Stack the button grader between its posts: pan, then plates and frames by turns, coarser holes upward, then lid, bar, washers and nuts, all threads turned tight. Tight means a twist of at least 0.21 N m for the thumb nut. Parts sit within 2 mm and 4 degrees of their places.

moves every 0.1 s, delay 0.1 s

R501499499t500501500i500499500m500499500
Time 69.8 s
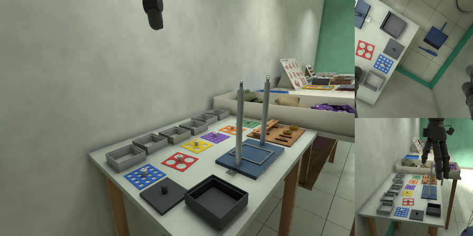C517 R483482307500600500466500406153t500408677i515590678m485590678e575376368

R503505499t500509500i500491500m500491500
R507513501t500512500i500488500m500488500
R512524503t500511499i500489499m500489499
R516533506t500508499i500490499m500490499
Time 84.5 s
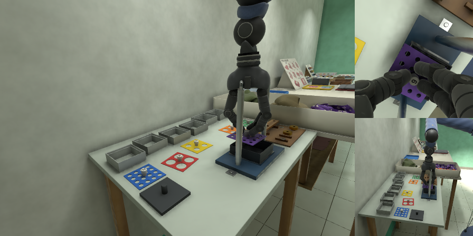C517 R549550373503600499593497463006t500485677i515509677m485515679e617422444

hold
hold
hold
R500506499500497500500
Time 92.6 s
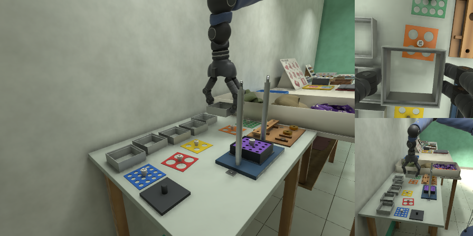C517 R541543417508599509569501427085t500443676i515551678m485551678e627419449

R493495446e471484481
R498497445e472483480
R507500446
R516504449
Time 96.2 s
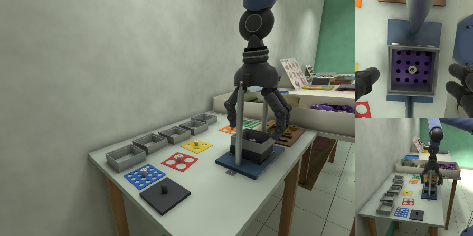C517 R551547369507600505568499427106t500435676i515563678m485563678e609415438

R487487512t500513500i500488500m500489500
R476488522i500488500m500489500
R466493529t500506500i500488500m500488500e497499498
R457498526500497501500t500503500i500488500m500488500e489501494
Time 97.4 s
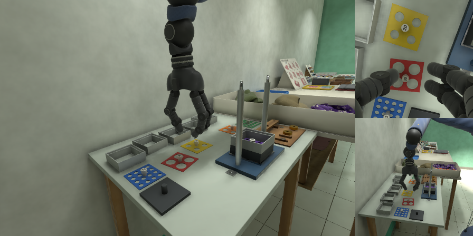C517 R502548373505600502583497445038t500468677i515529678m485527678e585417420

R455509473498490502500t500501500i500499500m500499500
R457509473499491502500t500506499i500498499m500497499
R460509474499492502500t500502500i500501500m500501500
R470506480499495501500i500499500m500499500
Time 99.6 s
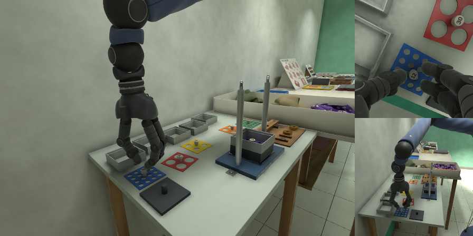C517 R472561355504600499592496462020t500478677i515520678m485521678e563429395

R501510499t500505500i500494500m500495500
R501505499t500505500i500494500m500495500
Rt500505500i500494500m500495500
Rt500499500i500494500m500499500
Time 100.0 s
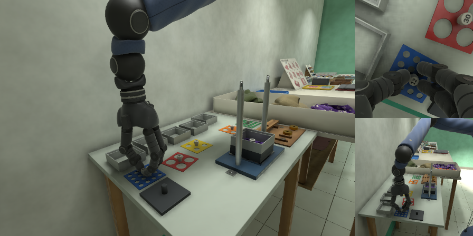C517 R473566355504600499592496462007t500484677i515512678m485516679e562432395

R500499499t500501499i500499499m500498499
Rt500504498i500499499m500496498
Rm500497499
Rt500504499
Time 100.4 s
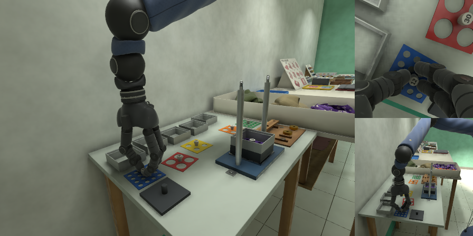C517 R472566355503600499592496462006t500484676i515510678m485515678e562432395

hold
R501497499m500496499
R501489499
R504480500
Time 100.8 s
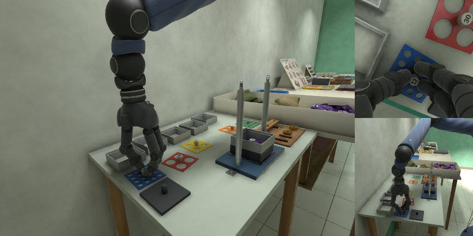C517 R473565355504600499592496462006t500485677i515510678m485516679e562432395

R515475504
R527474508
R537477513500499500500
R543483516
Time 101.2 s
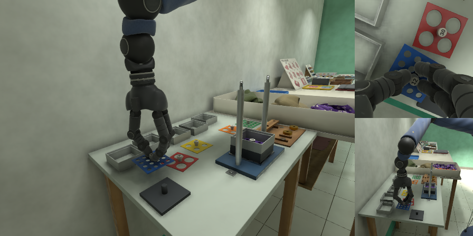C517 R481555358503600499592497462006t500485677i515510678m485516679e568425401

R547486517e532486532
R547487517500499499500
R547487517
R546487518500499499500
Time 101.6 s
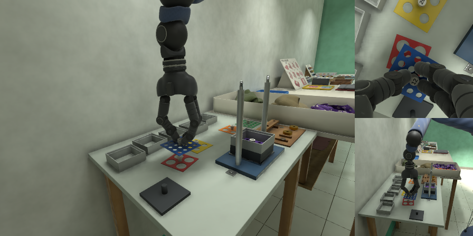C517 R500549367502600499593497463006t500485677i515510678m485516679e583418417

R546487518
R545487518500499499500e537492526
R546488518500499499500e538492524
R547488515500499499500e540493524
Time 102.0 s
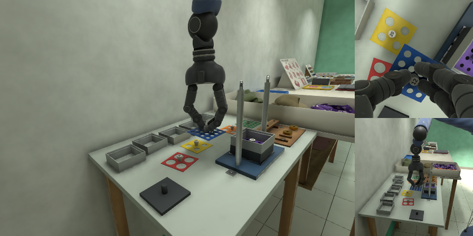C517 R520544377502600499594498465006t500485677i515510678m485516679e599413430

R548492507e536498521
R548496497e530501517
R542501485e519503511
R534504477e508504506
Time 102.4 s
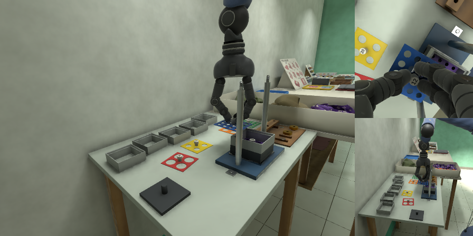C517 R541542379502600499594498465006t500485677i515510678m485516679e616411441

R524505478e501504502
R514504483
R507502491
hold
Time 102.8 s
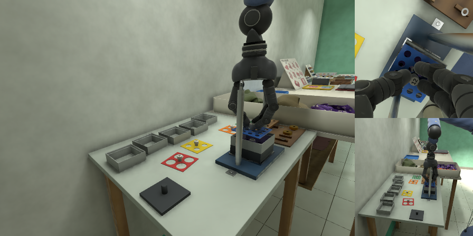C517 R551544371503600499594497465006t500485677i515510678m485516679e618412442

R501498499
hold
hold
hold
R499505498500499500500
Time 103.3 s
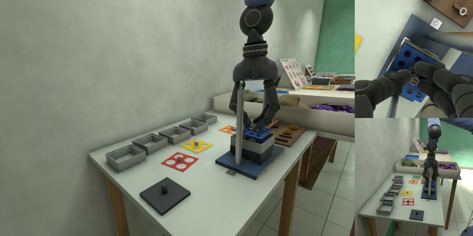C517 R551544371503600499594497465006t500485677i515510678m485516679e618412442

R499512499
R500512499
R501509499
R501504498
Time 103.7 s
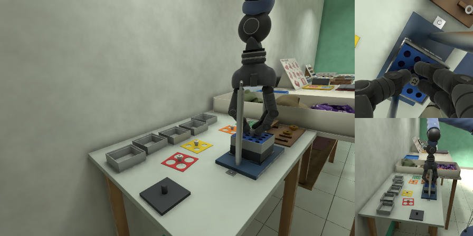C517 R551549371503600499594496466005t500485676i515510678m485516679e616415442

Rt500501500m500495498
R501502499
hold
hold
R502501498
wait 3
R502502498
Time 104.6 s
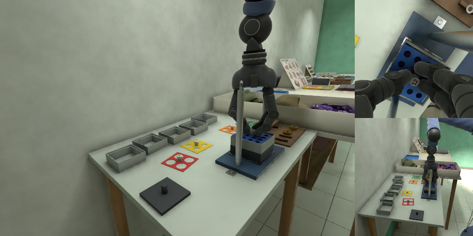C517 R551549371503600499594497466005t500485676i515510678m485516679e616415442

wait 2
R501496498
R501491498
R501488499
R501489499
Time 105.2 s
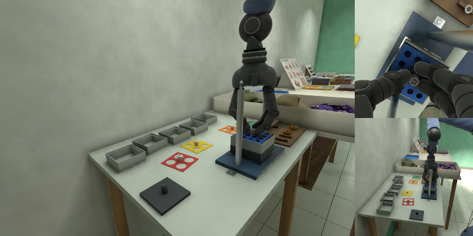C517 R551547371503600499594497466006t500484677i515510678m485516678e617414442

R501493498e501496499
hold
R500498499
hold
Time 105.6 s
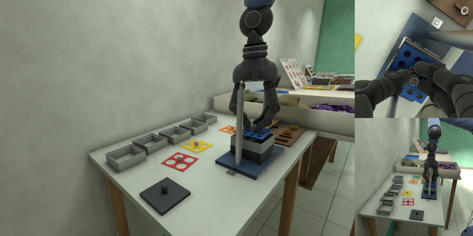C517 R551545371503600499594497466006t500484677i515510678m485516678e617412442

hold
hold
R501504499
R500510499500501500500
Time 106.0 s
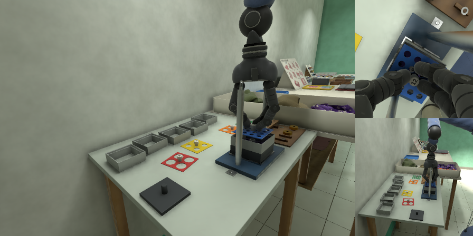C517 R551545371503600499594497466006t500484677i515510678m485516678e617412442

R500511499
R501509499
R501505499
hold
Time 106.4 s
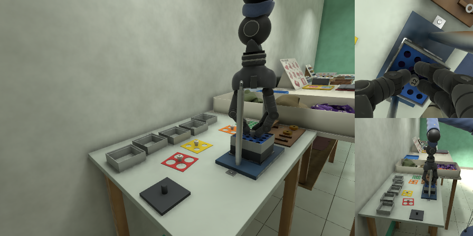C517 R551550371504600499594496465006t500484677i515510678m485516678e616415442

hold
Rm500497499
R500500499t500501500m500499500
Rt500499500i500501500m500501500
R501499498t500497500i500503500m500502500
R501490498t500496500i500504500m500503500
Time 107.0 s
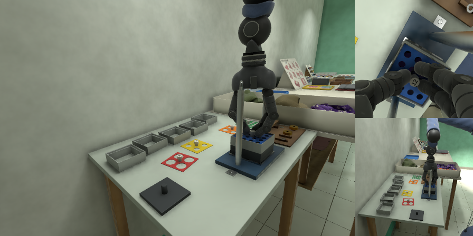C517 R551550371503600499594496465007t500484677i515510678m485517679e616416442

R499481499t500495500i500505500m500504500
R492479502t500489500i500515500m500511500e503488497
R483484505t500482500i500522501m500518500
R468489509t500476500i500527501m500524500
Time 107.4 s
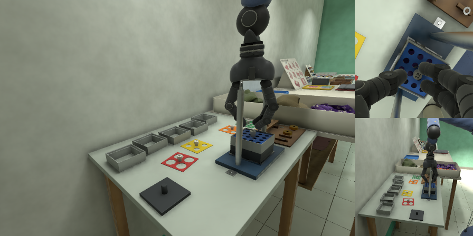C517 R548543372503600499594497465024t500475677i515520678m485524679e617412441

R457493512500501500500t500474500i500528500m500527499
R452497513501503500500t500473500i500528500m500527500e475500486
R451499513502505500500t500477500i500524500m500523500e471501483
R450500510503507500500m500513500e467504480
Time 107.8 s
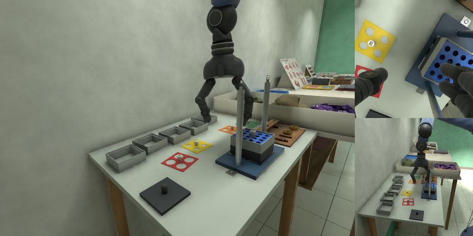C517 R529541377504600499593496462089t500444677i515554679m485556679e609411436

R450502506503508501500m500506499e465506478
R450504500503509501500i500503499
R450507496503509500500
R450510494503509500500
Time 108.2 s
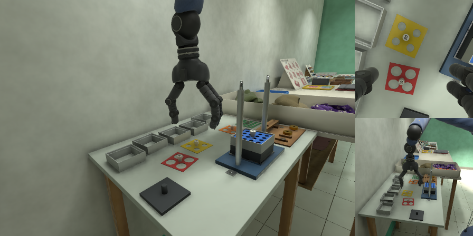C517 R503544378505600502586496449109t500433677i515565678m485565678e589414422

R450510493504509501500
R451510494504509501500e460516463
R451510495503509500500e460519460
R450510496503508500500e459522456
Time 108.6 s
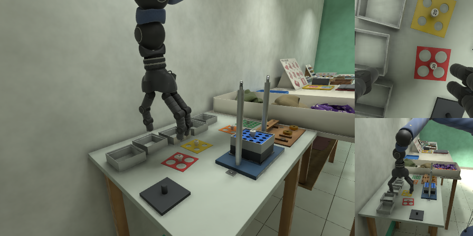C517 R484548376506600505579498439109t500433677i515565678m485565678e576419409

R450511496503508500500e459526452
R453510495503508500500e462528450
R458509496503507501500e466528451
R468507497502504501500
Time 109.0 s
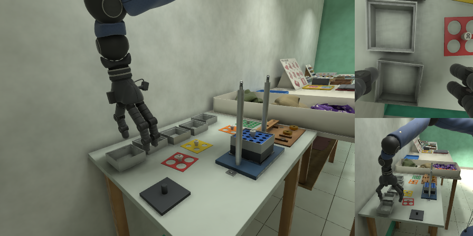C517 R462553374509599507571498430110t500433677i515565678m485565678e559429388

R480503497
R491501499
R498499499
hold
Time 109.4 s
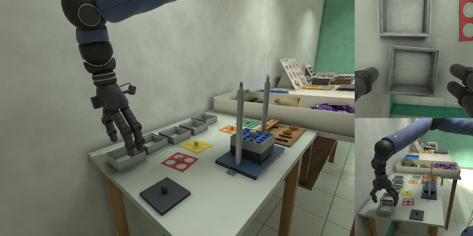C517 R454555373509599508570499428110t500433677i515565678m485565678e553435376

hold
R501505498500501500500t500506500i500495500m500496500
R502511498500502500500t500507500m500495500
R502515498i500494500m500495500
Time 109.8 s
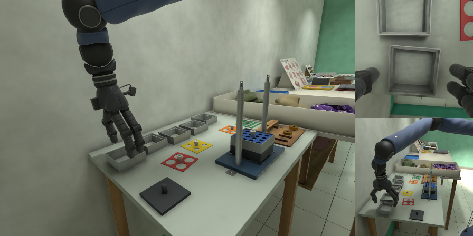C517 R454557373509599507569500428105t500436677i515563678m485563678e553436376

R502515498t500502500i500494500m500495500
R502513498i500494500m500495500
R501510499i500494500m500495500
R501506499t500502499i500495500m500495500
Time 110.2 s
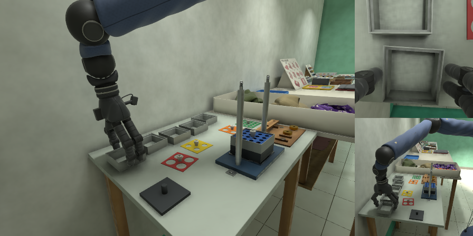C517 R454564373509599507568500427095t500439677i515556678m485557678e552440376

Rt500504499i500495500m500495500
Rt500504500i500495500m500495500
R501498499t500499500i500499500m500495500
Rm500495500
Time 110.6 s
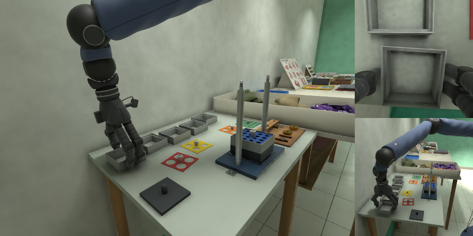C517 R454565373508599507568500427088t500442676i515552678m485552678e552442376

Rt500503500i500498500m500499500
Rt500508500i500496500m500498500
Rt500512500i500493500m500495500
Ri500493500m500494500
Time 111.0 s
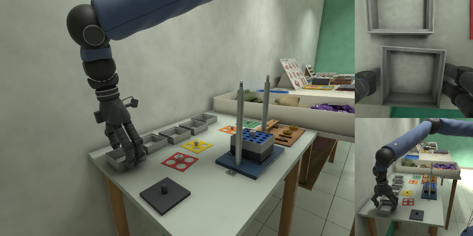C517 R454565373508599507569500427086t500443676i515551678m485551678e552442376

Rt500510500i500491500m500492500
hold
R502498499
hold
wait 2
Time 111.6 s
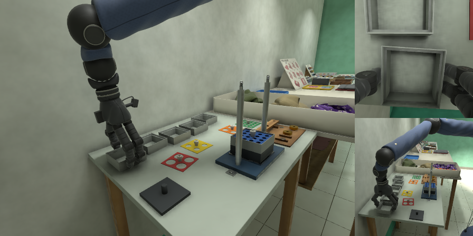C517 R454565373508599507568500427086t500443677i515551678m485551678e552441376

R501489498
R502480496
R505476486
R509479476
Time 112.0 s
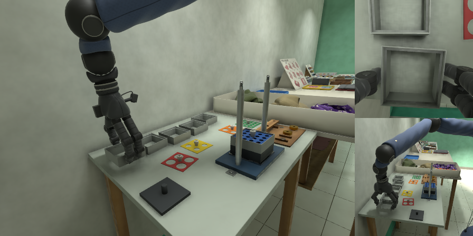C517 R455560372508599508568500427086t500443677i515551678m485551678e553439377

R514483475
R521487480
R532487492500501500500
R543486502e522483535
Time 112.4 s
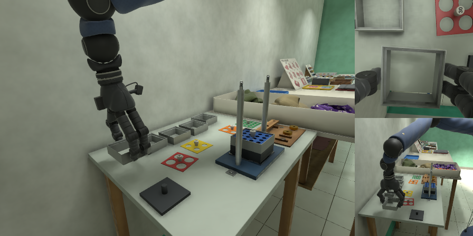C517 R463553363508599508568501427086t500443677i515551678m485551678e556431382

R548487510e528481539
R548488513e529485538
R548489516e530490538
R547490517
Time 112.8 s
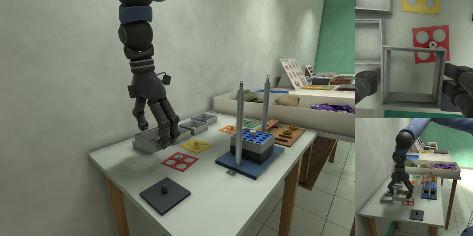C517 R483548368507599508568501427085t500443677i515551678m485551678e568422400

R547490518
R547490518
R547490517
R548490516e534493528
